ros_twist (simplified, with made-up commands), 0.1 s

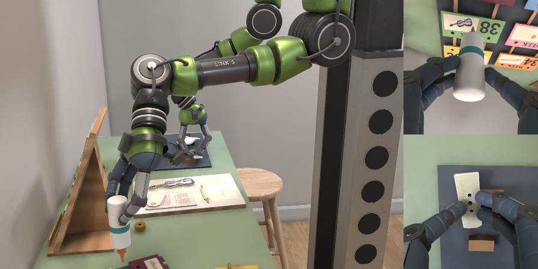R 285 -229 35, -1 30 -95, 100 5 1, 10, tips 0 -13 145, 12 14 146, -12 14 146. L 493 366 173, 41 14 -90, -33 94 0, 25, tips 0 22 145, 12 -19 147, -12 -21 146. Base. Camera 447 1049 540, -13 -93 -33, -99 15 -2

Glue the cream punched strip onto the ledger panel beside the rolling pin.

right_twist: {linear: {x: 0.002, y: -0.001, z: 0.101}, angular: {x: 0.00, y: 0.00, z: 0.00}}
right_gripper: {position: 0.000}
right_thumb: {thumb_x: 0.000, thumb_y: 0.010, thumb_z: -0.009}
right_index: {index_x: 0.000, index_y: -0.011, index_z: -0.008}
right_middle: {middle_x: 0.000, middle_y: -0.001, middle_z: -0.009}
left_twist: {linear: {x: 0.000, y: 0.000, z: 0.000}, angular: {x: 0.00, y: 0.00, z: 0.00}}
left_gripper: {position: 0.010}
left_thumb: {thumb_x: 0.000, thumb_y: 0.000, thumb_z: 0.000}
left_index: {index_x: 0.000, index_y: 0.000, index_z: 0.000}
left_middle: {middle_x: 0.000, middle_y: 0.000, middle_z: 0.000}
cmd_vel: {linear: {x: 0.000, y: 0.000}, angular: {z: 0.00}}
